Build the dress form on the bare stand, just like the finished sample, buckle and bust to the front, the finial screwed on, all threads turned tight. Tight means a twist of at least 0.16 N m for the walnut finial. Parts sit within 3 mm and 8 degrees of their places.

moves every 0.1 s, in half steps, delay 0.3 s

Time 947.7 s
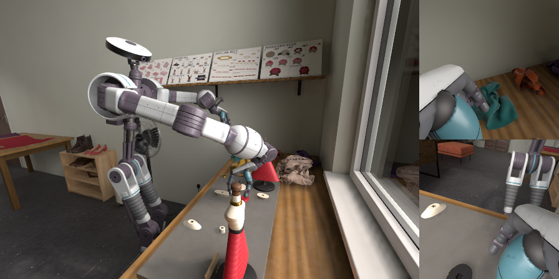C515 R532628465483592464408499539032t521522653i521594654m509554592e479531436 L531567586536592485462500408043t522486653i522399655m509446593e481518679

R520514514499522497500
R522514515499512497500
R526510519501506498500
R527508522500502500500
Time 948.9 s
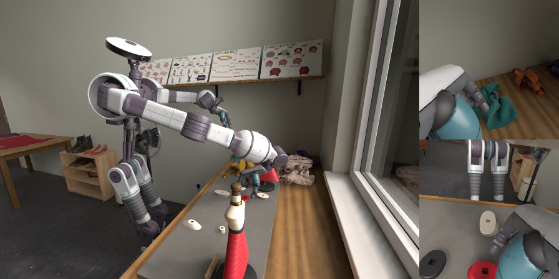C515 R543634473475592470423500563032t521522653i521594654m509554592e484540451 L531567586536592485462500408043t522486653i522399655m509446593e481518679

R501524498t501506500i501495500
R499528497
R501518498t500504500i500495500
Ri500496500
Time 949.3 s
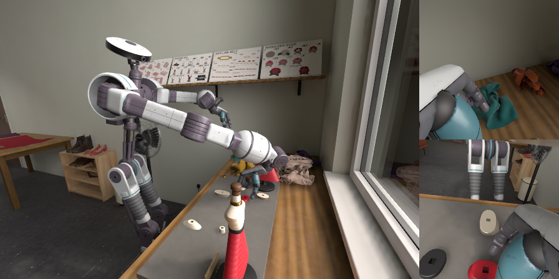C515 R543635473475592470423500563029t521524653i522593655m509554592e484541452 L531567586536592485462500408043t522486653i522399655m509446593e481518679

Rt499502500i501496500
R498508499t498503500i500496500
Ri500496500
Rt498504500i500496500
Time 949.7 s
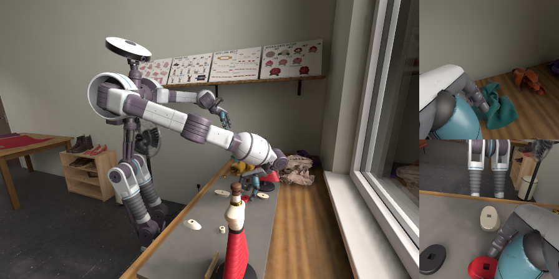C515 R543637473475592469423500563023t523528653i522587655m509554592e484543454 L531567586536592485462500408043t522486653i522399655m509446593e480518679

Rt498505500i500499500
hold
Rt499504499i501495499
Rt499510498i501488498m500500497
Rt499517496i502482496m500499496
R496504498t499519496i502483496m500500496
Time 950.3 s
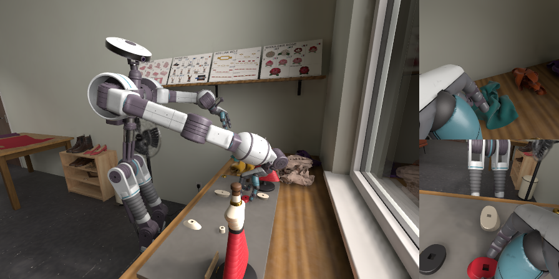C515 R543637473476592469422501563021t523529654i523586655m509554592e484542453 L531567586536592485462500408043t522486653i522399655m509446593e481518679

R496496498t500520496m500500496
R498484499m500500496
R501470498502496501500t501520495i503484495m500500496
R506456496500492500500t501514497i502488497m500500496
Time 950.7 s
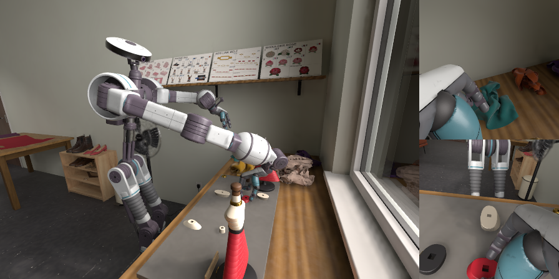C515 R543637473476592469422501563019t522529653i523582655m509554588e484542453 L531567586536592485462500408043t522486653i522399655m509446593e481518679

R512446493500484500500t500509498i501492498m500500496
R521434488502476501500m500500496
R532422484502468501500m500501497
R537420482499464502500t501511498i502490498
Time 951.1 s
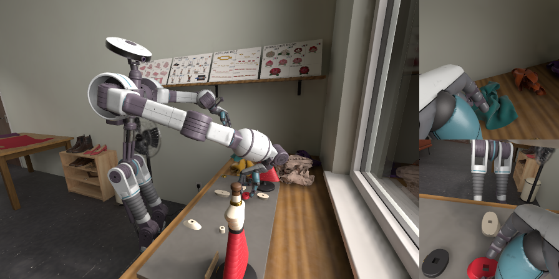C515 R544631472477592468420500560018t522530653i523583655m509554583e484539450 L531567586536592485462500408043t522486653i522399655m509446593e481518679

R538424485499462502500t501513497i502488497m500502499e523442531
R537426487497462501500t501514497i502486497e523432531
R535426492497460501500t501516496i502484496e518434526
R531430495499460502500t501518496i502483495e513444519
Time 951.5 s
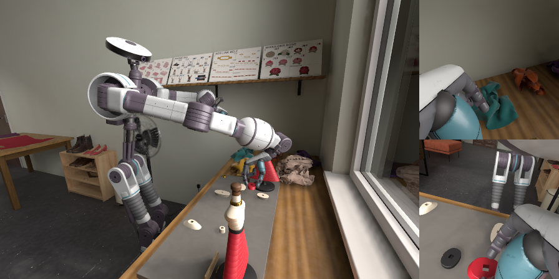C515 R550615469484592465409500540019t522530653i523583655m509555579e487530452 L531567586536592485462500408043t522486653i522399655m509446593e481518679

R532432498500460500500i503482495
R530432501500460500500t501516496i502485496e508438515
R529434505498462499500t501510498i501490498e507432517
R526434510498462499500t501508498i501492498e504434515
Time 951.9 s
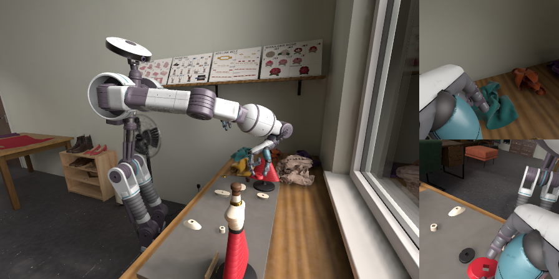C515 R558600467494592462401499514019t522530653i523583655m509556579e490517456 L531567586536592485462500408043t522486653i522399655m509446593e480518679

R523434517500462500500t501511498i501490498e502442510
R520434523499460502500t501509498i501492498e499444506
R518436526500460500500t501511498i501490498
R516440532500462500500t501509498i501492498
